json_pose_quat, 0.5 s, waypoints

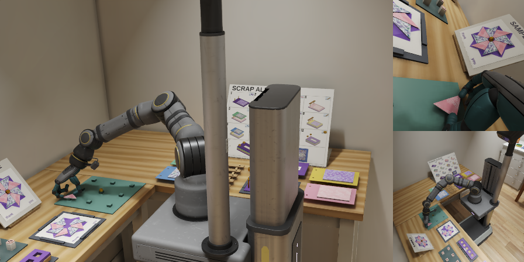R 582 -72 6, 0 0 -100, 71 71 0, 19, tips 13 16 90, 14 58 91, 5 37 60. Base. Camera -411 1058 734, 38 -86 -34, -92 -39 -5
{"arm": {"position": [0.582, -0.072, 0.006], "rotation": [0.001, -0.382, -0.924, 0.001], "gripper": 0.019, "thumb": [0.013, 0.016, 0.090], "index": [0.014, 0.058, 0.091], "middle": [0.005, 0.037, 0.060]}, "base": [0.000, 0.000, 0.000]}

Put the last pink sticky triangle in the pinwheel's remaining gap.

{"arm": {"position": [0.569, -0.056, 0.034], "rotation": [-0.002, -0.228, -0.974, 0.000], "gripper": 0.002, "thumb": [0.013, 0.019, 0.089], "index": [0.015, 0.054, 0.090], "middle": [0.005, 0.037, 0.056]}}
